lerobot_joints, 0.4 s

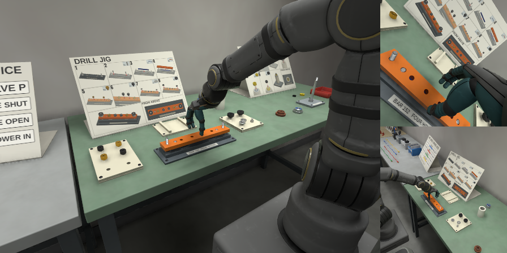R joints 62 -12 65 128 15 21 -5, 454 46 66, 0 -2 -100, 100 -2 0, 47, tips 12 8 105, 20 67 106, 6 67 106. Torso joints 432. Base. Camera -49 383 369, 76 -48 -44, -53 -85 0
{"j1.pos": 61.6, "j2.pos": -12.1, "j3.pos": 65.1, "j4.pos": 127.9, "j5.pos": 15.4, "j6.pos": 21.0, "j7.pos": -5.0, "grip.pos": 58, "thumb_x.pos": 12.2, "thumb_y.pos": 7.8, "thumb_z.pos": 104.9, "index_x.pos": 20.5, "index_y.pos": 66.7, "index_z.pos": 105.6, "middle_x.pos": 5.9, "middle_y.pos": 67.3, "middle_z.pos": 106.0, "t1.pos": 431.8, "forward.pos": 0.0, "left.pos": 0.0, "turn_left.pos": 0.0}

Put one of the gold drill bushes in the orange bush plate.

{"j1.pos": 74.6, "j2.pos": -16.2, "j3.pos": 87.5, "j4.pos": 117.1, "j5.pos": 12.8, "j6.pos": 28.4, "j7.pos": 6.5, "grip.pos": 67, "thumb_x.pos": 12.3, "thumb_y.pos": 4.9, "thumb_z.pos": 104.9, "index_x.pos": 20.5, "index_y.pos": 72.0, "index_z.pos": 105.5, "middle_x.pos": 5.8, "middle_y.pos": 73.2, "middle_z.pos": 105.9, "t1.pos": 431.2, "forward.pos": 0.0, "left.pos": -0.1, "turn_left.pos": 0.0}
